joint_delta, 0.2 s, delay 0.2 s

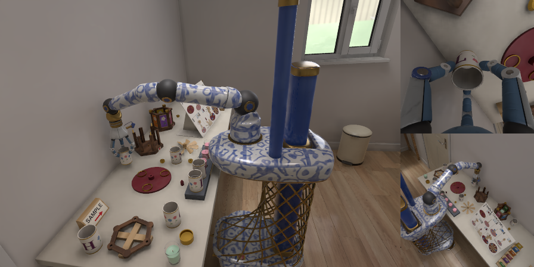R joints -20 70 -41 50 42 72 -136, 684 50 913, -1 2 -100, -55 84 2, 53, tips 0 -33 146, 29 17 146, -31 17 147. Torso joints 595. Base. Camera 60 932 1491, 20 -87 -46, -98 -18 -8

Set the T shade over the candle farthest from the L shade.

R452373470666475492530485t500507498i491495497m509495498 B500500500
